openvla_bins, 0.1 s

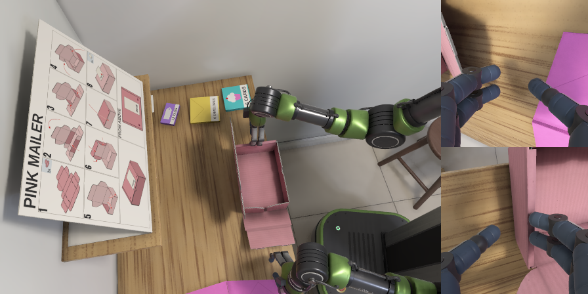R 116 -36 1189, -2 65 76, 12 75 -65, 30, tips 0 -24 145, 12 24 146, -12 23 147. L 166 361 1018, -23 7 97, 2 100 -7, 29, tips 0 24 145, 12 -23 147, -12 -22 146. Base. Camera 1966, -5 -43 -90

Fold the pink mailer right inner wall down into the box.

128 128 128 128 128 128 53 128 128 128 128 128 128 128 128 128 128 128 136 128 130 127 60 128 128 128 128 128 128 128 128 128 128 128 128
